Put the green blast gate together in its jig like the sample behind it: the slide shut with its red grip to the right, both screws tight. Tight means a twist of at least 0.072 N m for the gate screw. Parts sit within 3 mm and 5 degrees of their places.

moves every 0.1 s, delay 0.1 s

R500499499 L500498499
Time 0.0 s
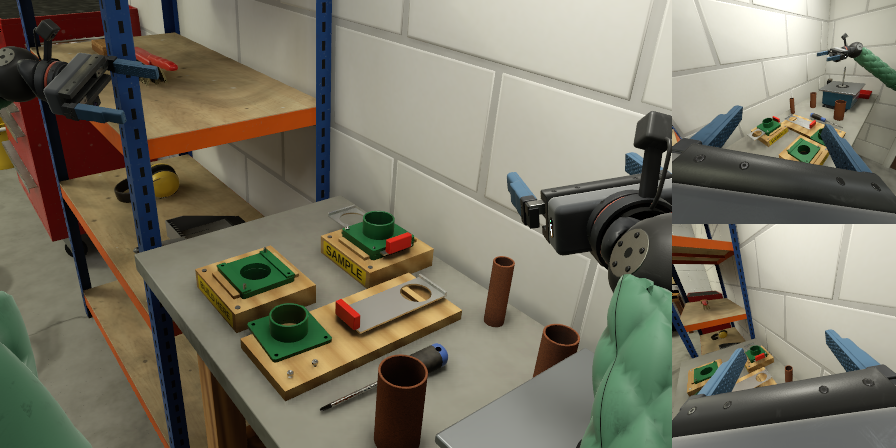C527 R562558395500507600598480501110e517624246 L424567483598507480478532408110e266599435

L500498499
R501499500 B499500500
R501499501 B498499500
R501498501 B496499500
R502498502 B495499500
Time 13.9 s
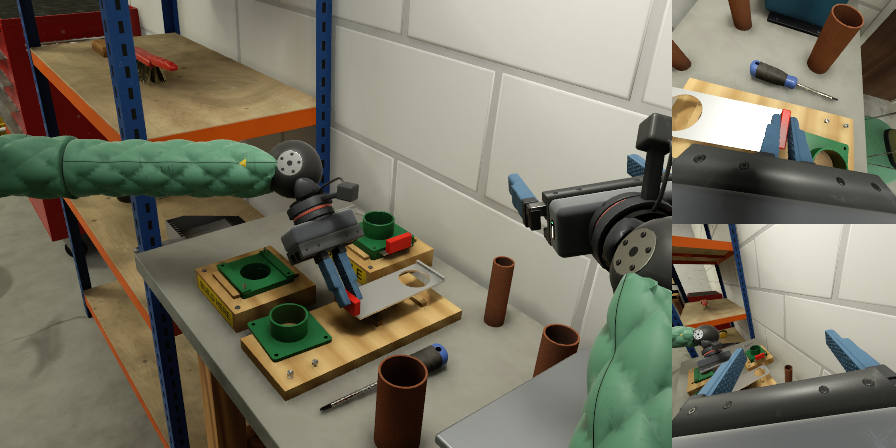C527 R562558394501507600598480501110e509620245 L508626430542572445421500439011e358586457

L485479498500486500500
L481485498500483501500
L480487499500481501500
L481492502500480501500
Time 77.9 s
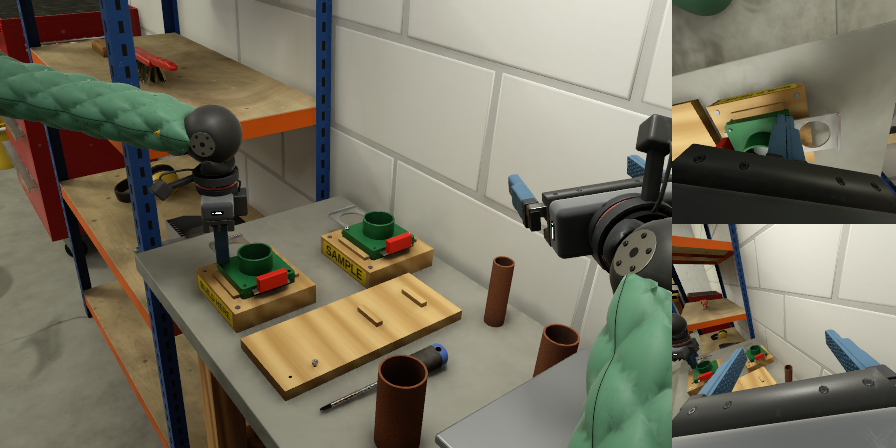C527 R563559394501507600598481501110e509620246 L455630462500600500484500599000e332552473

L498496500
hold
hold
hold
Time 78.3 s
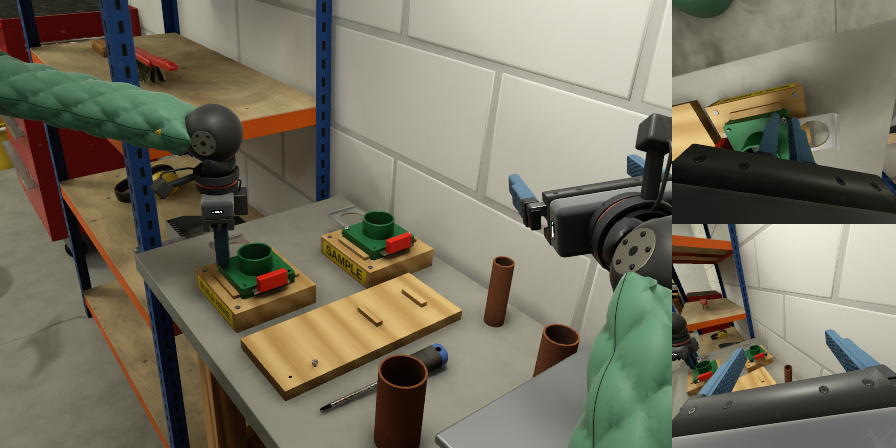C527 R563559394501507600598480501110e510620245 L455630462500600500485500599014e331552473

hold
hold
L500499499
hold
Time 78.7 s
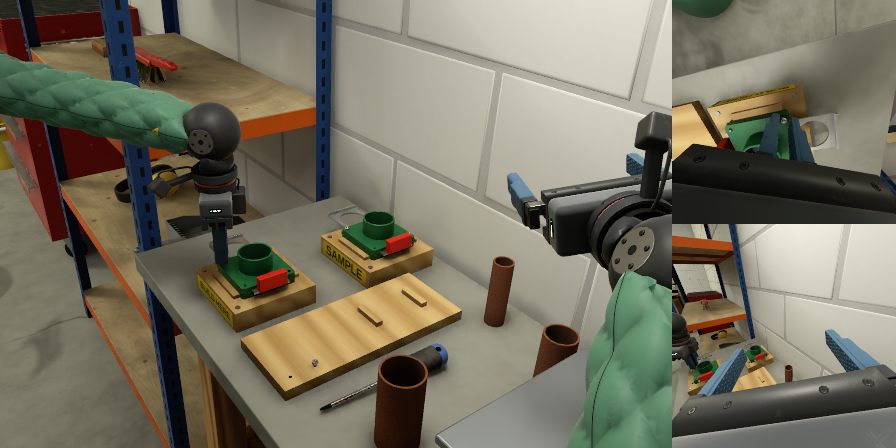C527 R562558394501507600598480501110e509620245 L455629462500600500485500599014e330552473

L500498499500498500500
L500497499500487500500
L499496499500473500500
L499491499500459500500e505503499
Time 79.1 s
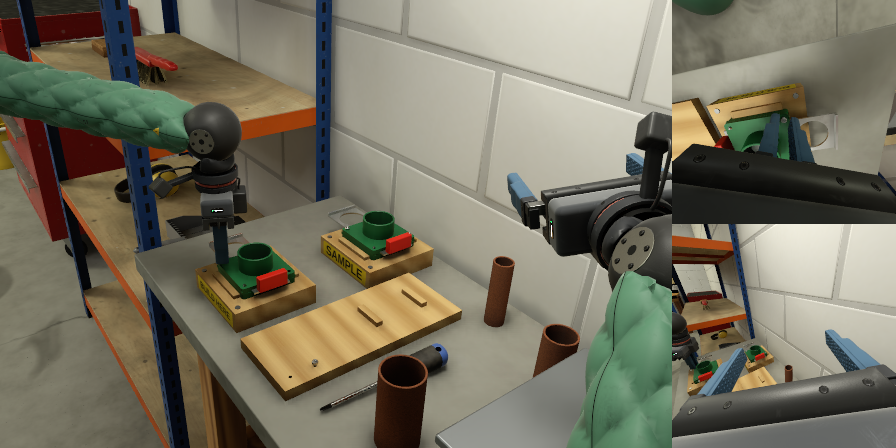C527 R562558394501507600598480501110e509620245 L455629462500600500478500597014e331552473

L500485498500450500500e505500500
L503479495500445500500
L506478490500445500500
L514482481500446500500
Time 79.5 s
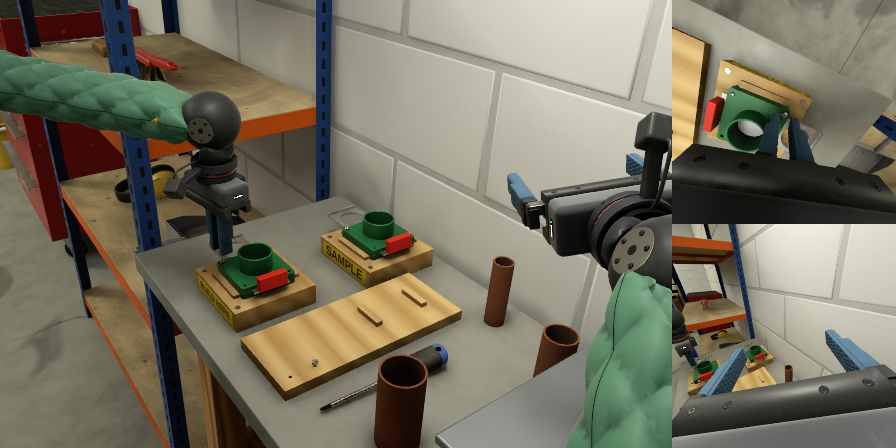C527 R562558394501507600598480501110e509620245 L455624462500600500423500563014e330552473

L520489473500448500500
L525495466500450500500
L529497461500449500500
L529498460500450500500
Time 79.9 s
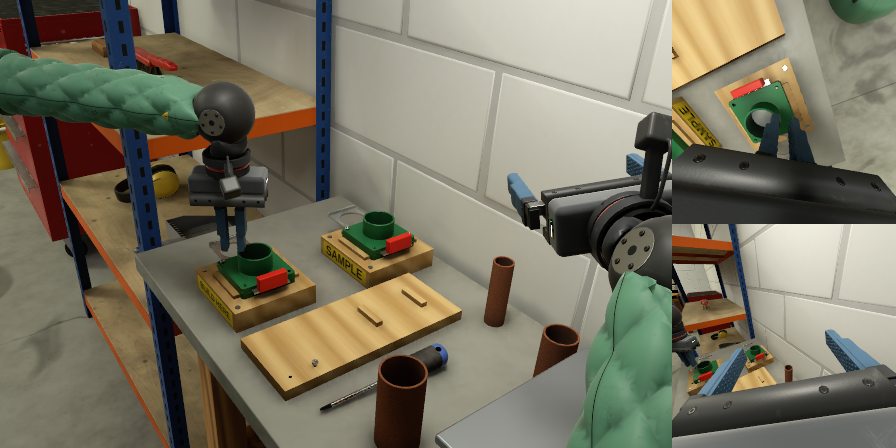C527 R562558394501507600598480501110e509620245 L465619450500600500401500485014e342557471

L530499459500448500500
L529499460500449500500
L529500461500450500500
L528502462500449500510
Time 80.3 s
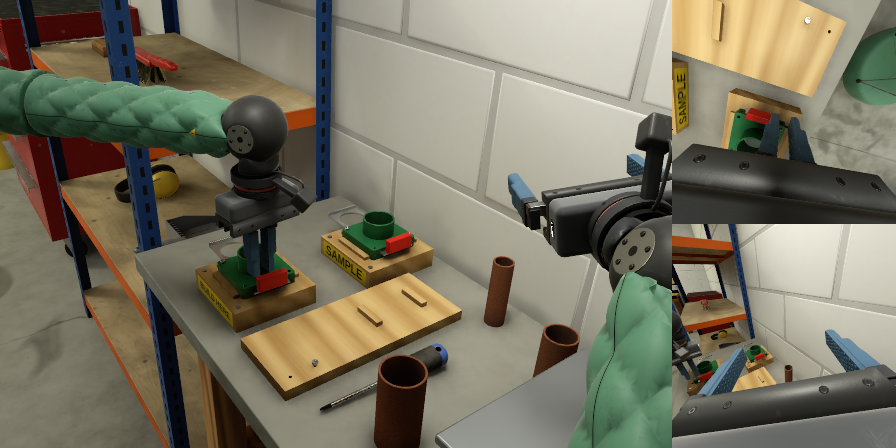C527 R562558394501507600598480501110e509620245 L476619436500600500430499429014e354564468

L526507464500448500500
L524511466501446500500
L522517469501446499500
L520519473501446499500
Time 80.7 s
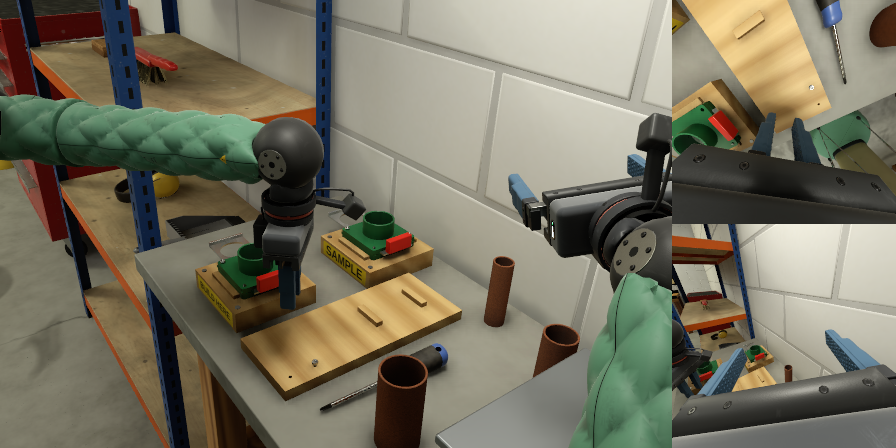C527 R563558394501507600598480501110e509620245 L487622421499600500497500400024e368573462

L515520478500445499500
L510518485500444500500
L504515493500444500500
L501510496500446500500
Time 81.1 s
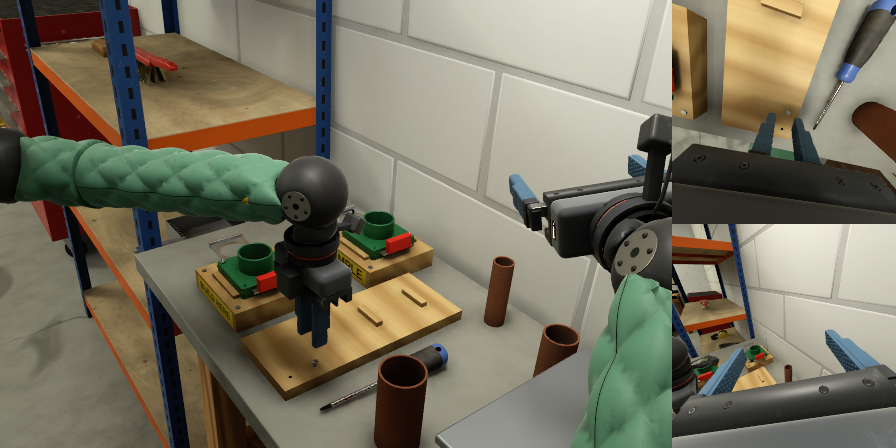C527 R563558394501507600598481501110e509620245 L495630412500600500568500427024e375586453

L499506499500454499500
L499502500501465500500
L499501501501481500500
L499499500500493500500
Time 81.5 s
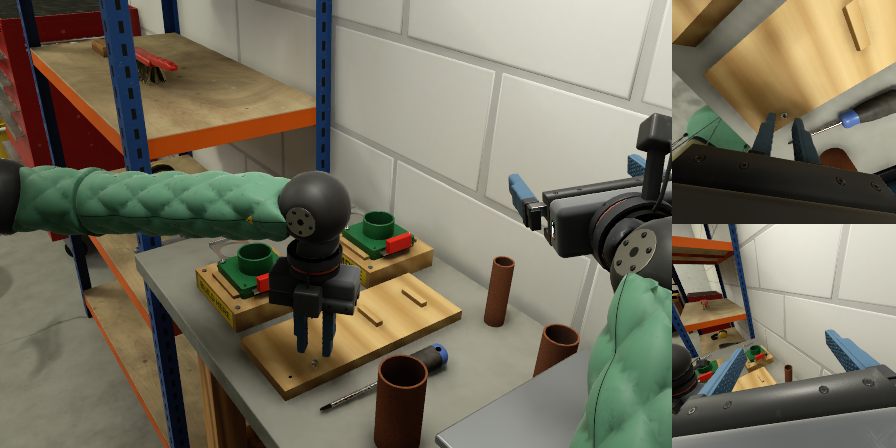C527 R563558394501507600598480501110e509620245 L495634411500600500599500484024e375595447

hold
hold
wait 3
L498499501
hold
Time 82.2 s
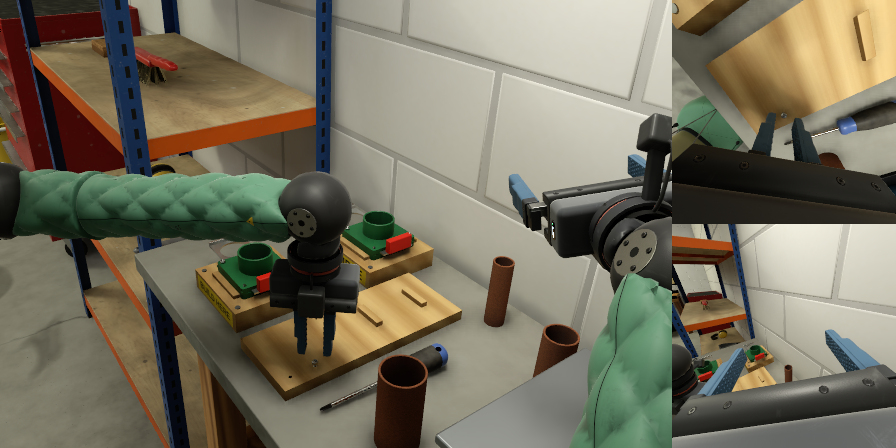C527 R563558394501507600598480501110e509620245 L495634411500600500599500490024e375596447

hold
hold
L499499500
L499501500
L498505500
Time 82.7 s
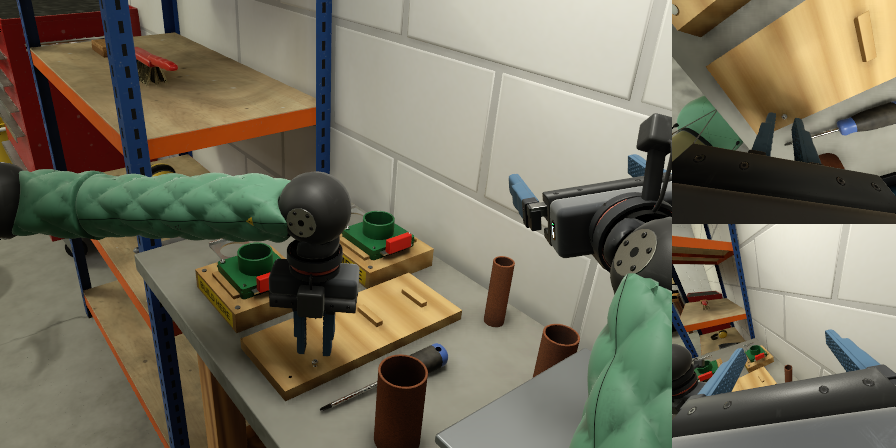C527 R563558394501507600598480501110e509620245 L495634411500600500599500490024e375596447

L498509500
L499510500
L499509500
L499506500
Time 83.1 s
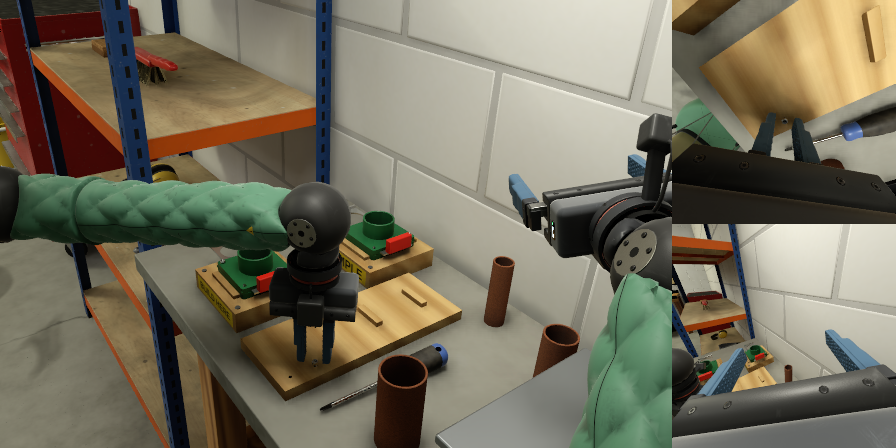C527 R563558394501507600598480501110e509620245 L495638411500600500599500490024e374597446

hold
L499499500
L499499499500500499493
hold
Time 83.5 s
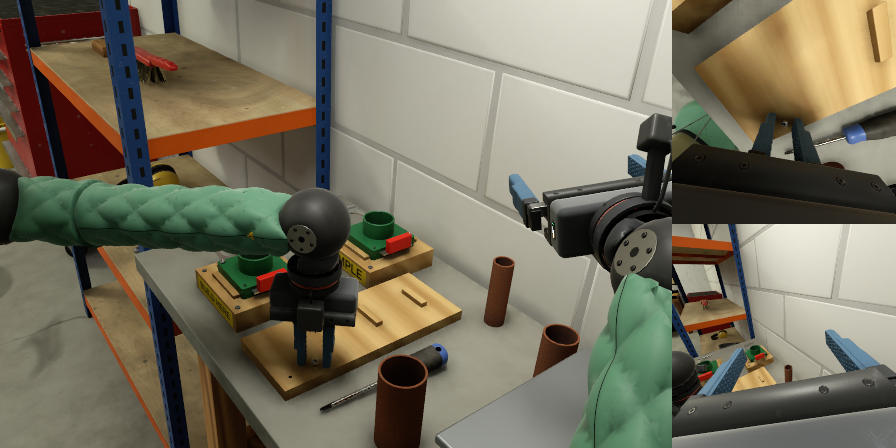C527 R563558394501507600598480501110e509620245 L495639411500600500599500490024e374597446

L498498500500500500493
L499498501500500500493
L499498500500500500495
L499499500500500500497
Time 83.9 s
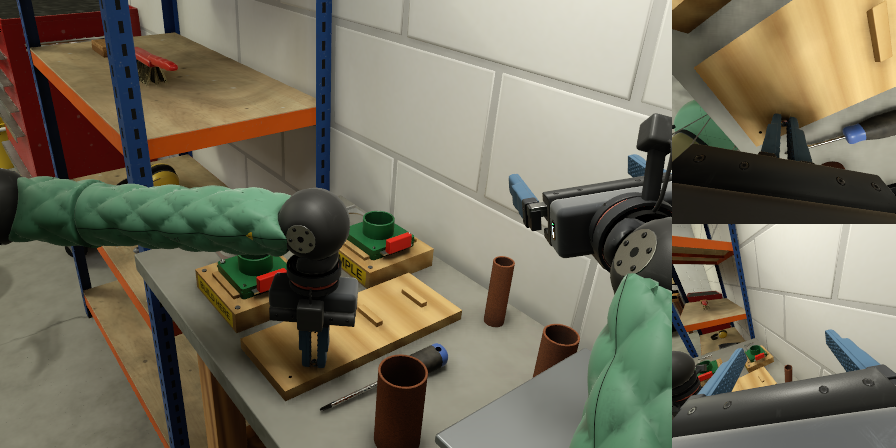C527 R563558394501507600598480501110e509620245 L495639411500600500599500490009e374598446

hold
hold
L499499500500500500497
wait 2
L499498500
L499497500
L498493500
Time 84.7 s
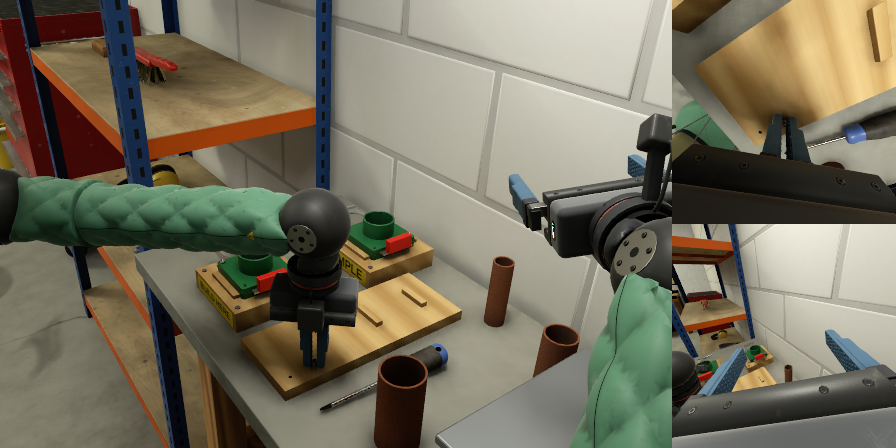C527 R563559394501507600598481501110e509620245 L495639411500600500599500490008e374597446

L498488500501499500500
L499478500500494500500
L499470501500488500500
L497465506500482500500e506481511
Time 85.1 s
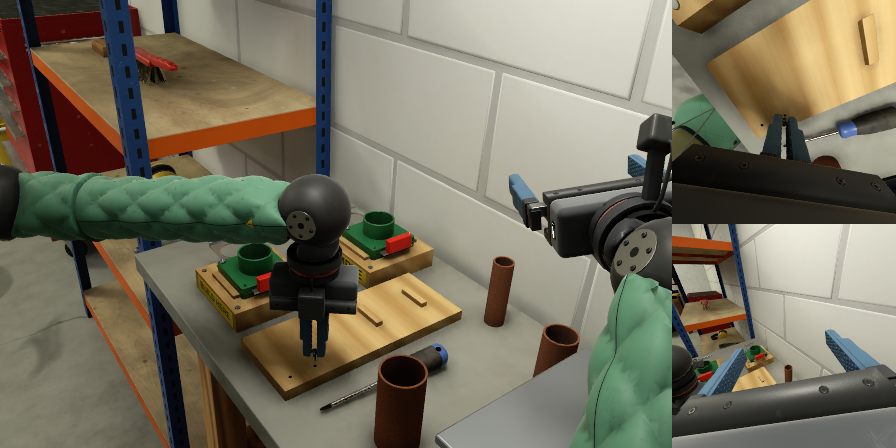C527 R563558394501507600598480501110e509620245 L495633411500600500600500495008e375596446

L495465513500478500500e503466521
L492472529500476500500e494464524
L489483541500476500500e486479517
L486490552500476500500
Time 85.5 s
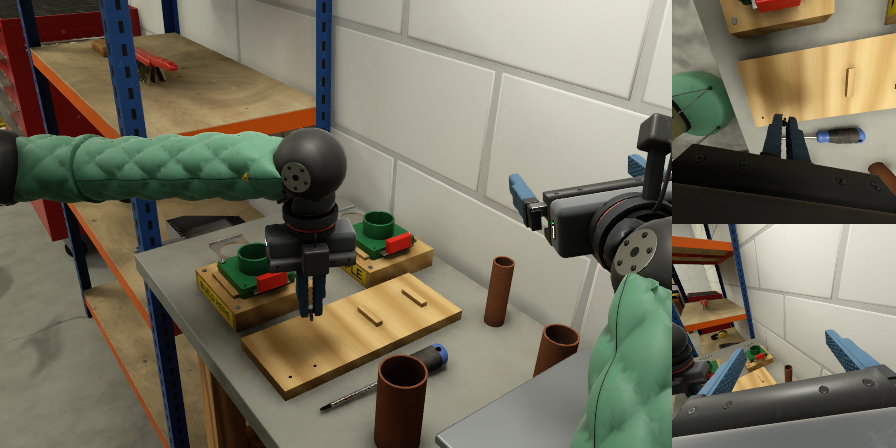C527 R563558394500507600598481501110e509620245 L492621422500600501595500531008e371584455

L485494554500477500500
L484495557500476500500
L484497556500476500500
L486500549500476500500
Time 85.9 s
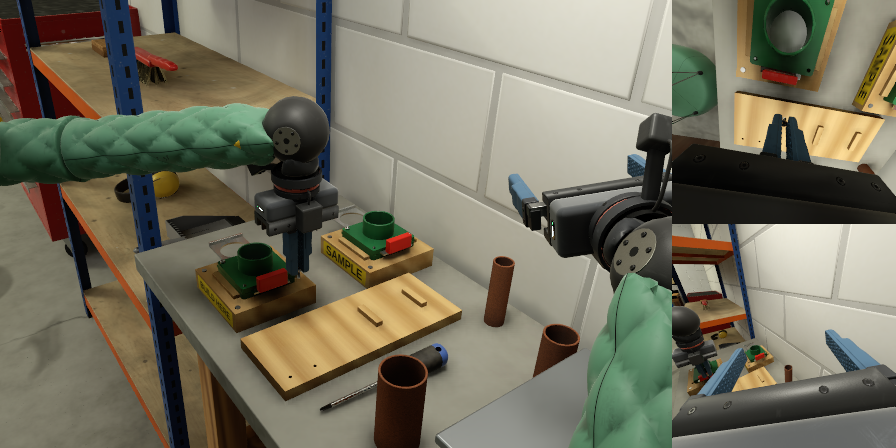C527 R563558394501507600598480501110e509620245 L487619442500600500582500558008e364582458

L489505539500476500500
L493510525501476500500
L496514512501477500500
L499514503500481500500
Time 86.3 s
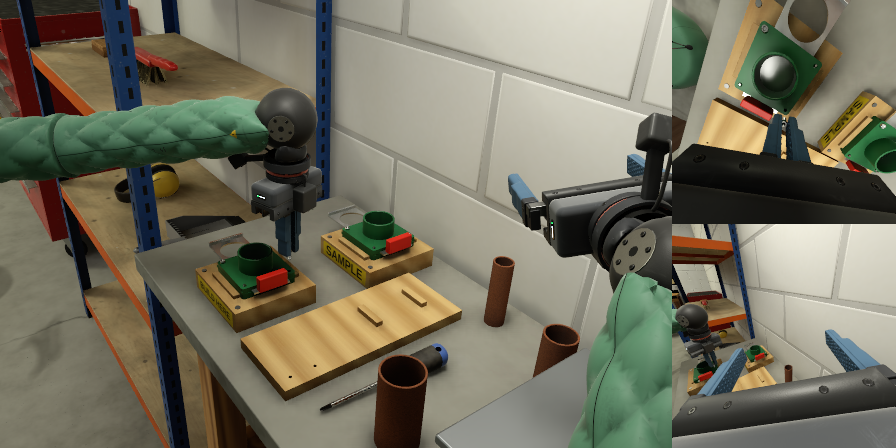C527 R562558394501507600598480501110e509620245 L483622457499600500557500582008e358583459

L499510500500485499500
L499504499501491499500
L499501499
hold
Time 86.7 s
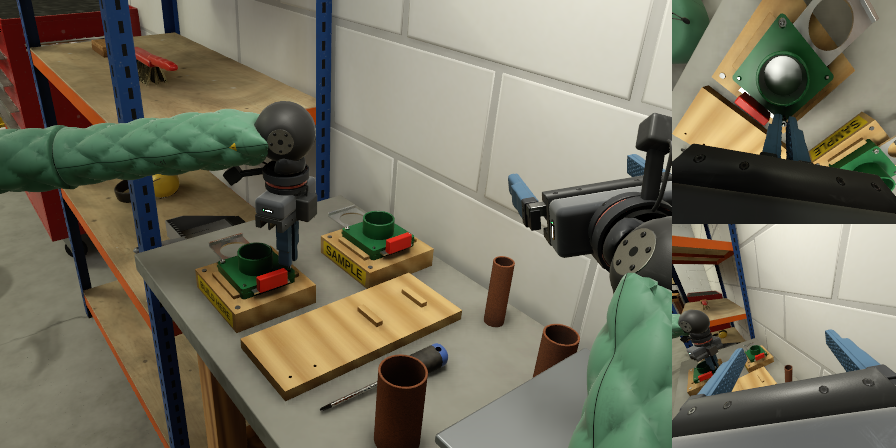C527 R562558394501507600598480501110e509620245 L483626457500600500541500591008e357587457

L499499500500500500500
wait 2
L499499499
hold
L498500499
L498501499
L498503499
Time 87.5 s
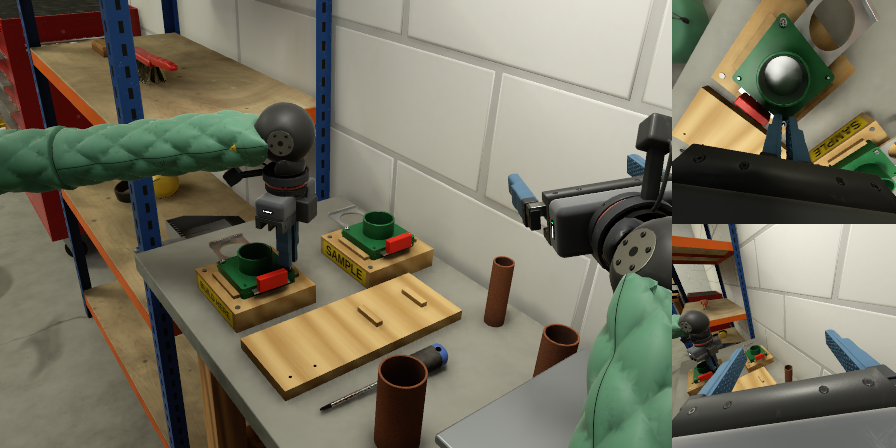C527 R562558394501507600598480501110e509620245 L482627457500600500541500591008e357587457

L499504500
L500504500
L500504500
L500503499
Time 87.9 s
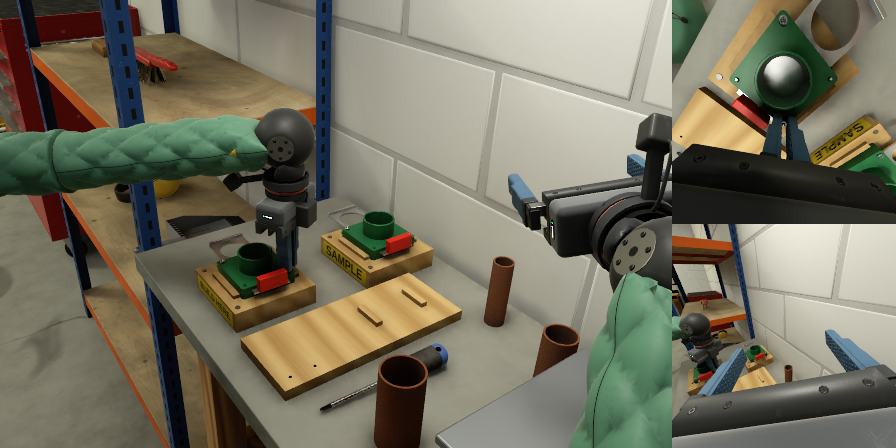C527 R562558394501507600598480501110e509620245 L483630457500600500541500591008e357588457

L500502500500504500500
L500500500500523500500
L500499500500544500500
L500499499500557500500
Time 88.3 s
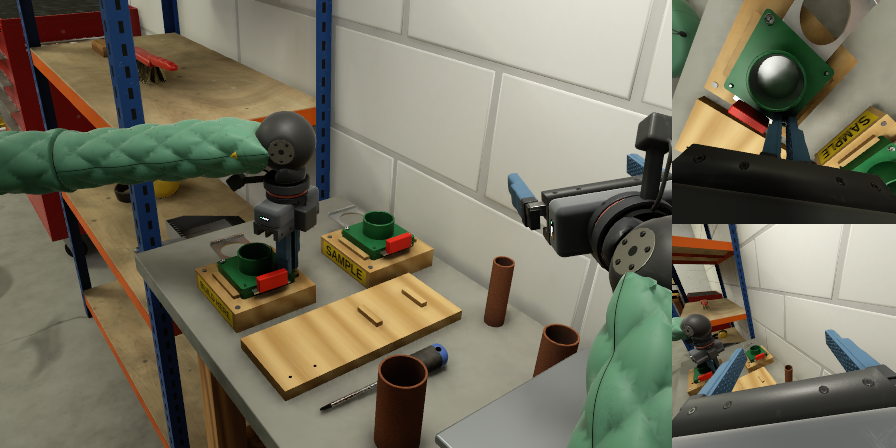C527 R562558394501507600598480501110e509620245 L483630457500600500568500574008e357585458

L500499499500558500500
L499499499500558500500
L499499499500559500500
L499499499500558500500
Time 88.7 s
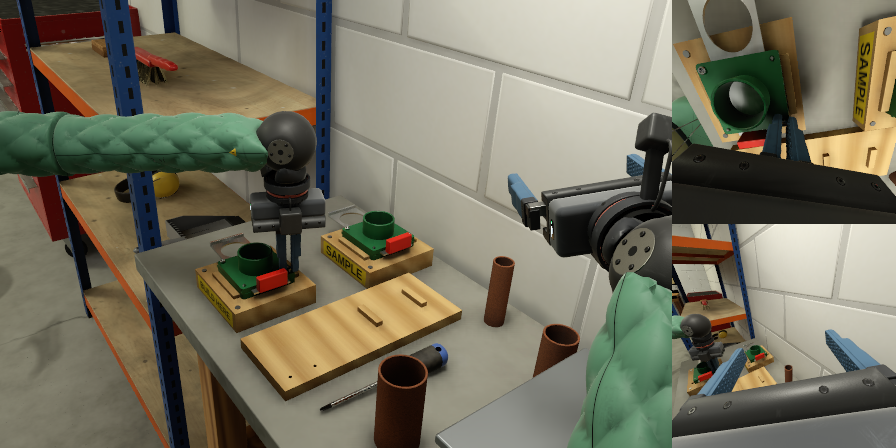C527 R562558394501507600598480501110e509620245 L483630457500600500599500510008e356579461

L499499499500558500500
L499499499500558500500
L499499499500559500500
L499499499500559500500
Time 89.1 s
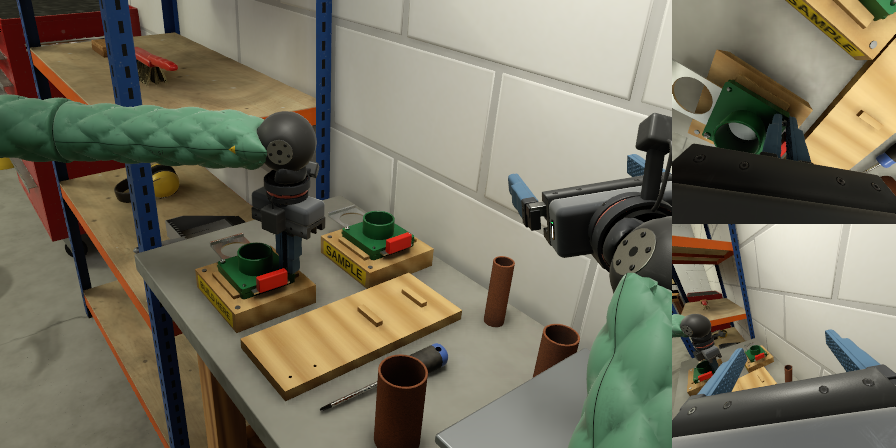C527 R562558394501507600598480501110e509620245 L483630457500600501567500425008e356571465

L498499499500558500500
L498499499500560500500
L498499500500559501500
L498499500500558501500
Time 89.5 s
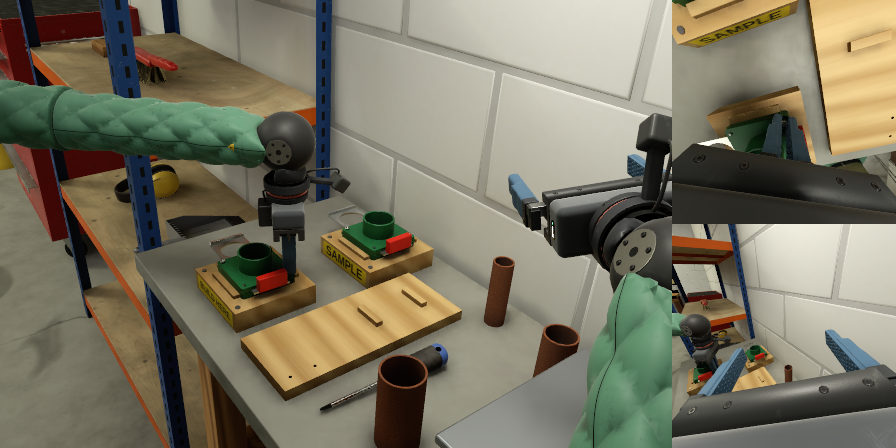C527 R563558394501507600598480501110e509620245 L483630457500600500490500401008e357566467

L498499500500558500500
L499499500500559500500
L499499500500558500500
L499499500500559500500
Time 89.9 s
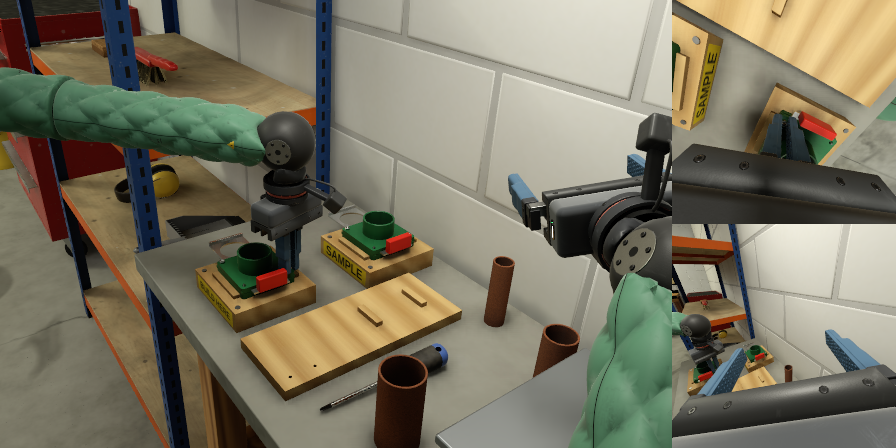C527 R562558394501507600598480501110e509620245 L483630457500600500426500432008e357562468

L499499500500559500500
L499499500500558500500
L499499500500559500500
L499499499500558500500
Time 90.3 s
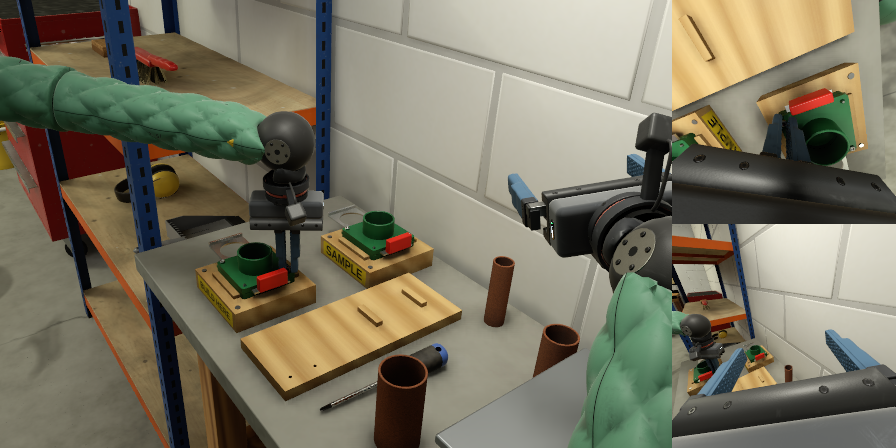C527 R562558394501507600598480501110e509620245 L483630457500600500402500520008e357557470

L499499499500558500500
L499499499500559500500
L500499500500555500500
L500499500500536500500
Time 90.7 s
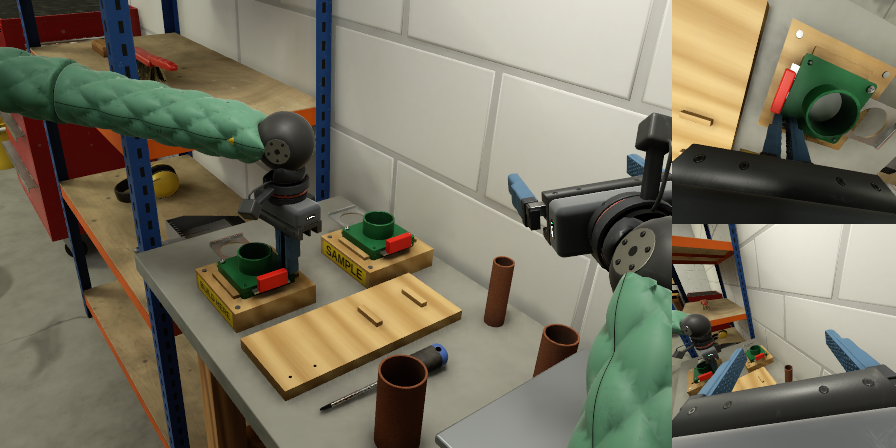C527 R562558394501507600598480501110e509620245 L483630457500600500440500580008e358554470

L500499499500514500504
L499499499
hold
hold
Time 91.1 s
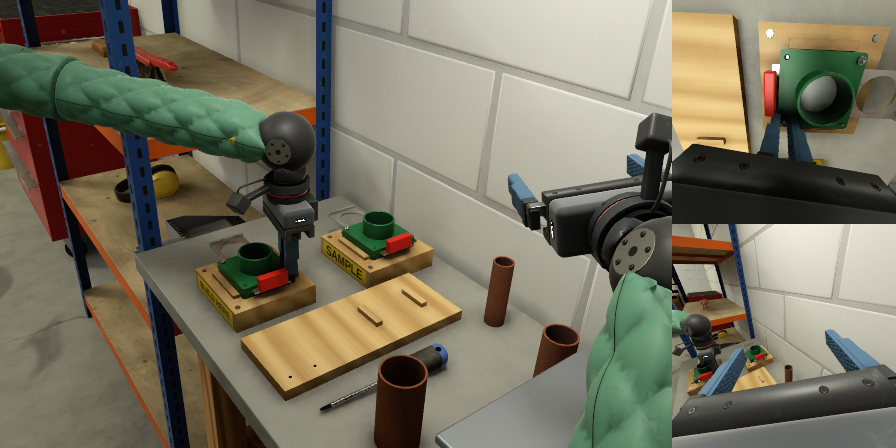C527 R562559394501507600598480501110e509620245 L483631457500600499459500591012e359553471

hold
hold
L499498500500477500500
L499499500500453500500
L500499499500442500500
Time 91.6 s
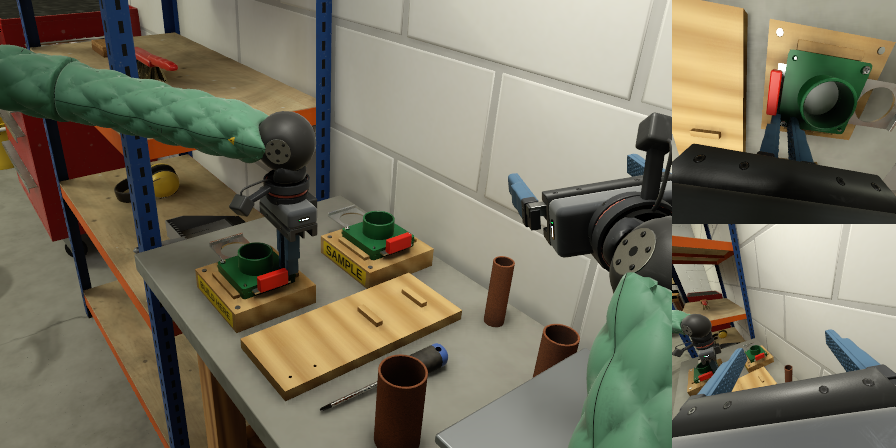C527 R562558394501507600598480501110e509620245 L483630457500600499441500581012e358553471

L500498499500442500500
L500498500501441500500
L499499500500442500500e505508497
L499498499500442500500
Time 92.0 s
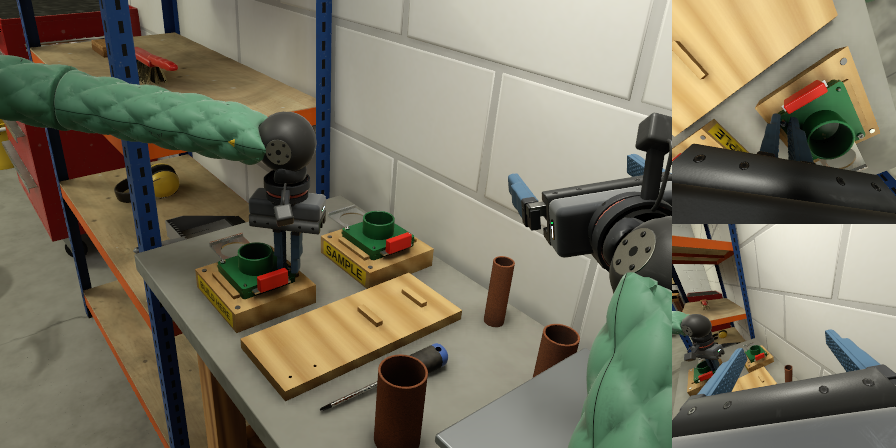C527 R562558394501507600598480501110e509620245 L483631457500600500400500501012e358558469

L499498500500441500500
L499499499500441500500
L499499499500441500500
L499498499501442500500
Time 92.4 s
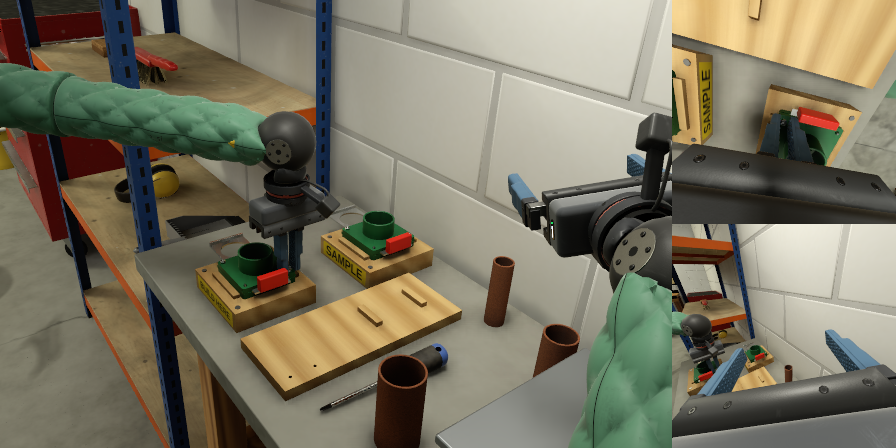C527 R562558394501507600598480501110e509620245 L483630457500600500426500433012e357561469

L500499499501442500500
L499499499500441500500
L500498500500442500500
L499499500500441500500
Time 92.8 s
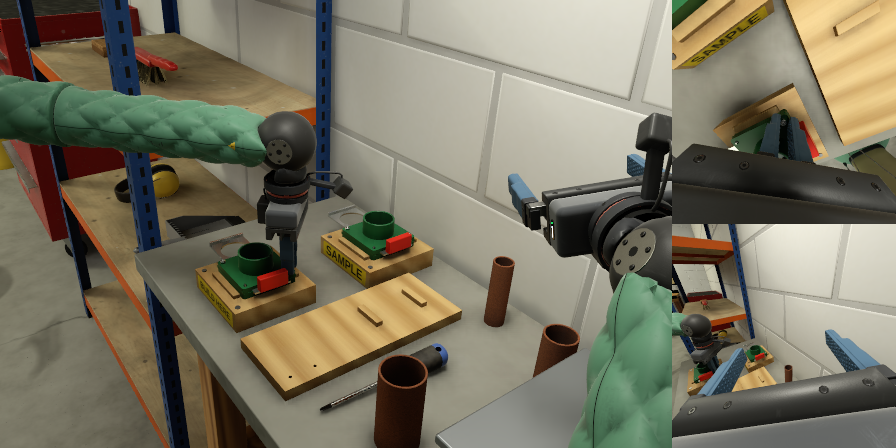C527 R562558394501507600598480501110e509620245 L483630457500600500500500400012e357565467

L499499500501442500500
L499499499501442500500
L499498499500441500500
L499499500500441500500
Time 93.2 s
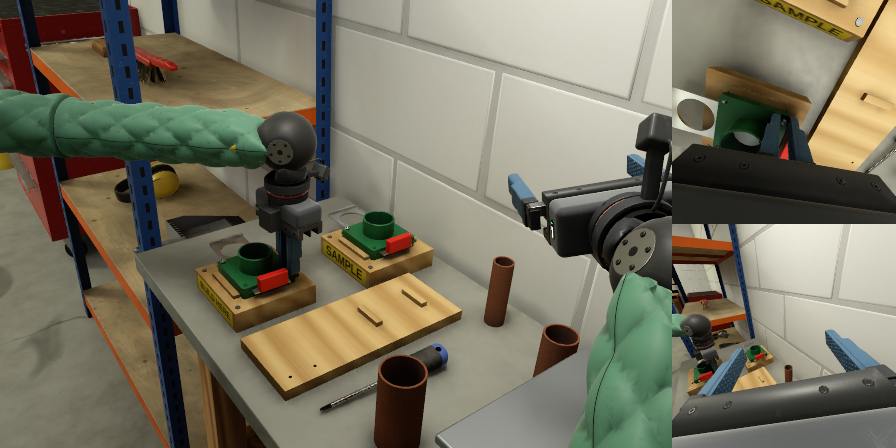C527 R562558394501507600598480501110e509620245 L483630457500600500574500433012e357571465

L499499500500441500500
L499499499500442500500
L500498499501443500500
L499499499500442500500
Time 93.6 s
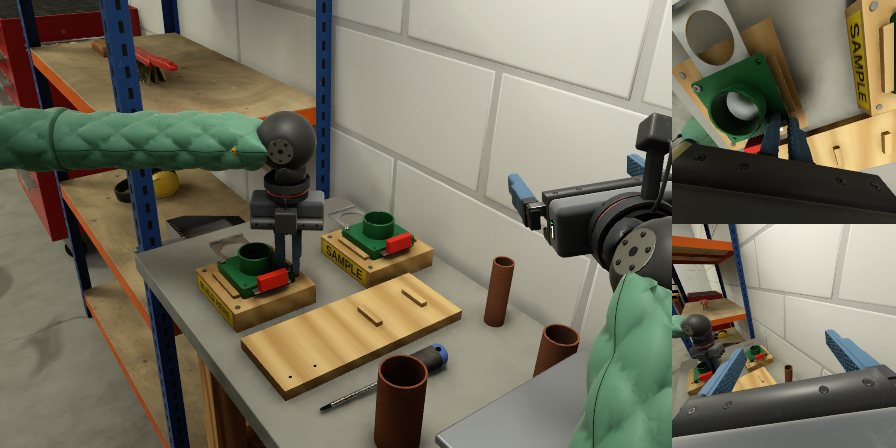C527 R562558394501507600598480501110e509620245 L483630457500600500599500511012e356577462

L499499500500442500500
L499499500500441500500
L500498499501446500500
L499499499500464500500
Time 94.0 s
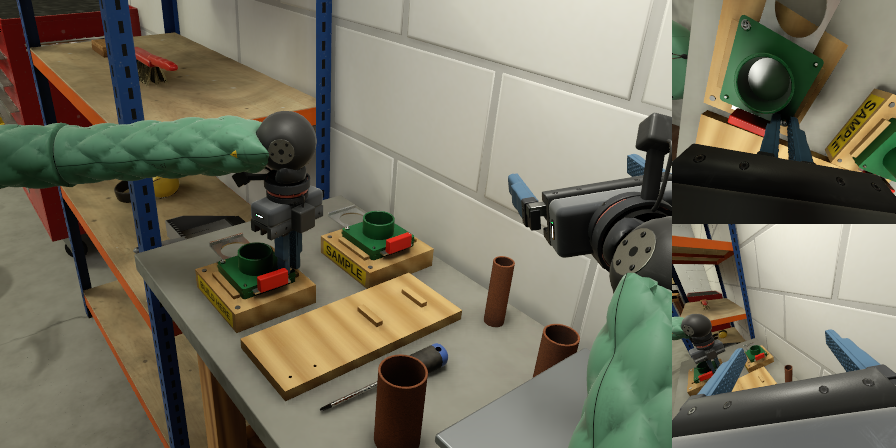C527 R562558394501507600598480501110e509620245 L483630457500600500559500580012e356584459

L499499500500486500500
hold
L499498499500500500496
hold
